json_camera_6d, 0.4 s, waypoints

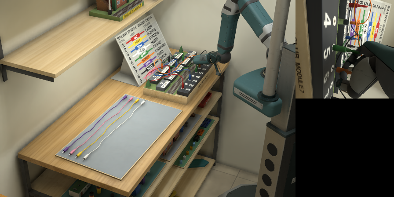R 290 -196 2613, 6 12 99, -98 -16 8, 0, tips 17 35 106, 19 55 108, 7 45 64. Base. Camera 2102, 0 -85 -52
{"arm": {"position": [0.290, -0.196, 2.613], "rotation": [-0.168, 0.980, -0.109, -0.984, -0.160, 0.078], "gripper": 0.000, "thumb": [0.017, 0.035, 0.106], "index": [0.019, 0.055, 0.108], "middle": [0.007, 0.045, 0.064]}, "base": [0.000, 0.000, 0.000]}

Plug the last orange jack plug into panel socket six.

{"arm": {"position": [0.290, -0.187, 2.615], "rotation": [-0.221, 0.940, -0.259, -0.970, -0.184, 0.161], "gripper": 0.000, "thumb": [0.020, 0.054, 0.094], "index": [0.023, 0.036, 0.095], "middle": [0.007, 0.046, 0.063]}, "base": [0.000, 0.000, 0.000]}
